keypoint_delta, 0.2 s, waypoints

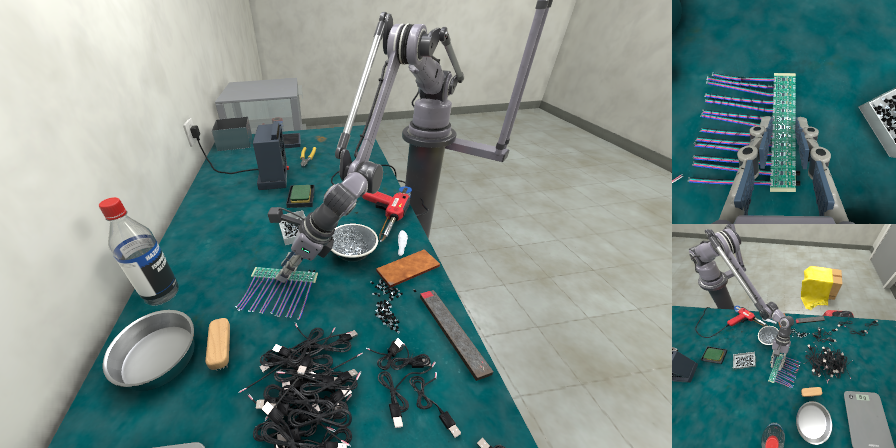R -137 507 504, -55 83 10, 17 0 99, 29. Camera 1282, -3 61 80, 100 4 0

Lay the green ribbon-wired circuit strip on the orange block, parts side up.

R500466501502501502499501494
